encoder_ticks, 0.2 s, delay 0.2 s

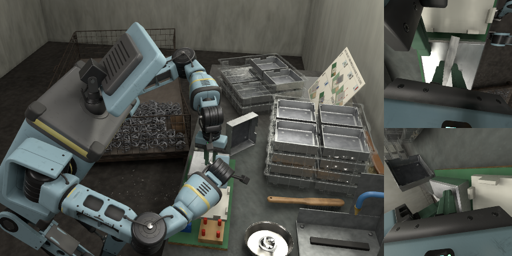R joints 106 12 -72 79 -83 55 -128, 559 126 67, -4 79 -62, 3 -62 -79, 0. L joints -33 145 65 107 -76 74 -32, 509 163 73, 1 1 -100, -99 14 -1, 19. Torso joints 274. Base. Camera 662 -1001 989, -16 82 -54, 98 19 0
3250,2185,1228,2951,1106,2675,597,0,1676,3696,2791,3261,1181,2894,1679,19,274,0,0,2048

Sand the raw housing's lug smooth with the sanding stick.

3250,2186,1226,2949,1106,2679,595,0,1680,3644,2779,3266,1172,2901,1640,0,274,0,0,2048
